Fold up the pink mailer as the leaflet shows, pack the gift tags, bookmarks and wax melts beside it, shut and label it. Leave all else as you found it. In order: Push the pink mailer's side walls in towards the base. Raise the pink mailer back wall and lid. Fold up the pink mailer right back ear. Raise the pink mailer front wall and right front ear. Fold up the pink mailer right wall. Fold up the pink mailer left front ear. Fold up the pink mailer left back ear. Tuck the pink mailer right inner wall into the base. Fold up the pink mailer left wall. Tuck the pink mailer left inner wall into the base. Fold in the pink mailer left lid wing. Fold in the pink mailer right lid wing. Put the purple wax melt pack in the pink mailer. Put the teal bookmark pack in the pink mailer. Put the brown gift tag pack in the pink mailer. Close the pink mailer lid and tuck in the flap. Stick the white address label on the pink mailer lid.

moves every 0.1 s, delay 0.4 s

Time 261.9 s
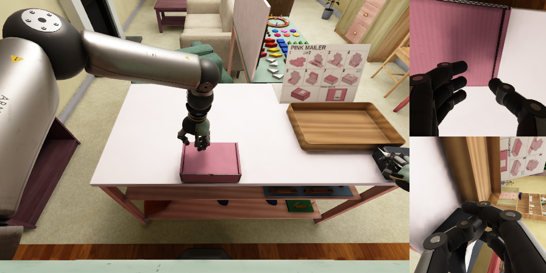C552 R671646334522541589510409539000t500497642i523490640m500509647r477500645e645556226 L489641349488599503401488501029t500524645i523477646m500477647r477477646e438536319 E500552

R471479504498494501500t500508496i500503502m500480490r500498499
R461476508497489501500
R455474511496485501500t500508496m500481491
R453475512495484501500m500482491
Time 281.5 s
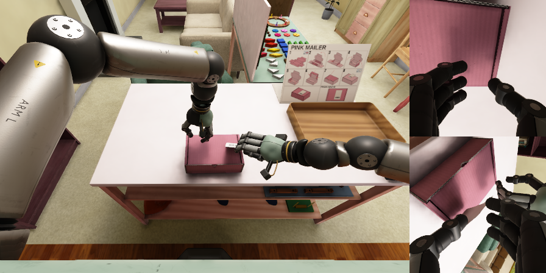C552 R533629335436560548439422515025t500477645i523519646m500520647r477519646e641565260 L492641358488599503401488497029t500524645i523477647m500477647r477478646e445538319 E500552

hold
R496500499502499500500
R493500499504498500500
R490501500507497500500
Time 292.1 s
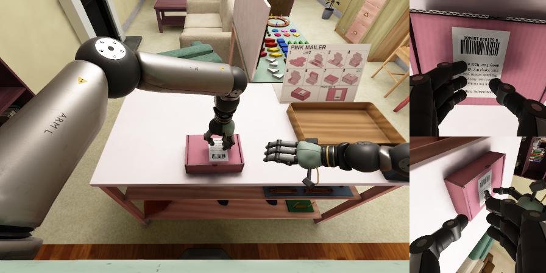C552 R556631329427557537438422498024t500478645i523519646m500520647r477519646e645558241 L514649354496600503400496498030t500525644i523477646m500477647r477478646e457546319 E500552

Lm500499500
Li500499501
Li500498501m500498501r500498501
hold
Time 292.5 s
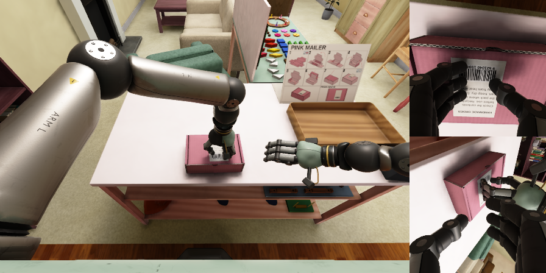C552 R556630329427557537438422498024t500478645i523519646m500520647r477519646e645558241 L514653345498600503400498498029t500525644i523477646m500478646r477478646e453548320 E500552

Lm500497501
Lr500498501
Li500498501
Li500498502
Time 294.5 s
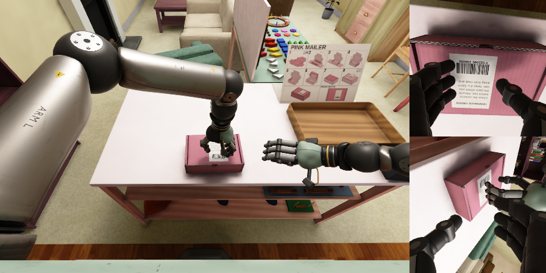C552 R556630329427557537438422498047t500467645i523532646m500532647r477532647e645558241 L510646345498600503400498498058t500536645i523460647m500460647r477461647e448543320 E500552

L452480495
L453480495e458485485
L458482496e465487485
L468486497e475492488
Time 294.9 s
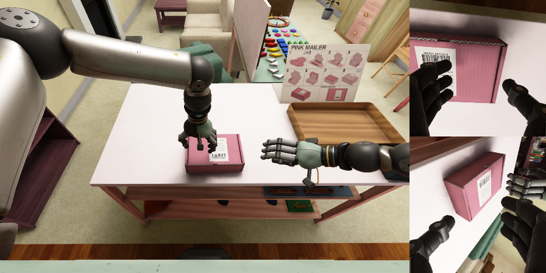C552 R556630329427557537438422498064t500459645i523540646m500540647r477540647e645558241 L492637343498600503400498498069t500544645i523457646m500457647r477458646e429535318 E500552

L480492498e485497493
Le495497497
L498499499
L500499499500500500500
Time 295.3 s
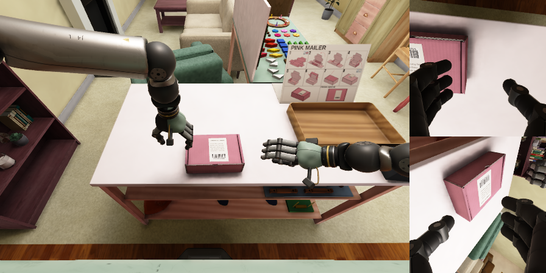C552 R556630329427557537438422498064t500458645i523540646m500540647r477540647e645558241 L472629342498600503400498498070t500544645i523457646m500457647r477457646e410529312 E500552

hold
hold
hold
L498500499
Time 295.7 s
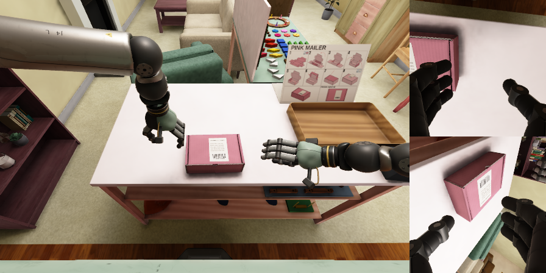C552 R556631329427557537438422498064t500458645i523540646m500540647r477540647e645558241 L467627342498600503400498498070t500545645i523457646m500457647r477457646e406528309 E500552

R499499498
hold
hold
hold
hold
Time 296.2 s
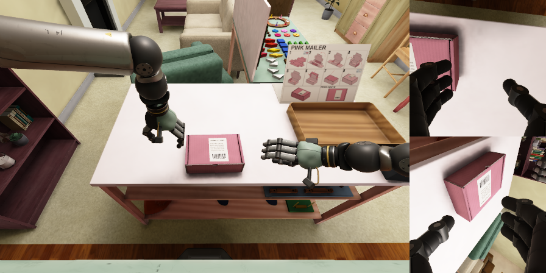C552 R556630329427557537438422498064t500458645i523540646m500540647r477540647e645558241 L467626342498600503400498498070t500545645i523457646m500457647r477457646e406528309 E500552

hold
hold
hold
hold
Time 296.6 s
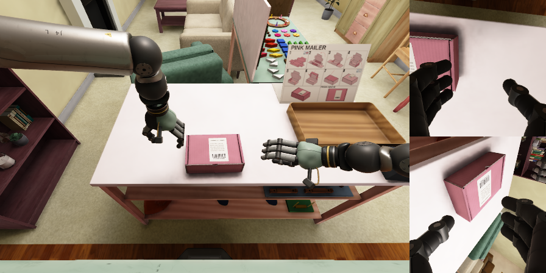C552 R556630329427557537438422498064t500458645i523540646m500540647r477540647e645558241 L467626341498600503400498498070t500545645i523457646m500457647r477457646e406528309 E500552

hold
hold
hold
hold
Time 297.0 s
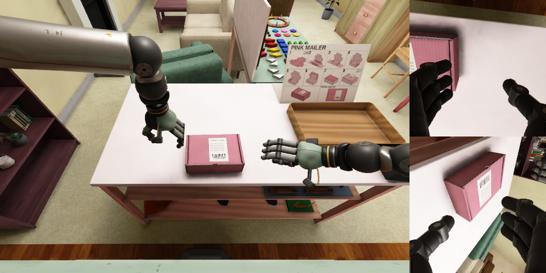C552 R556630329427557537438422498064t500458645i523540646m500540647r477540647e645558241 L467626342498600503400498498070t500545645i523457646m500457647r477457646e406528309 E500552

done
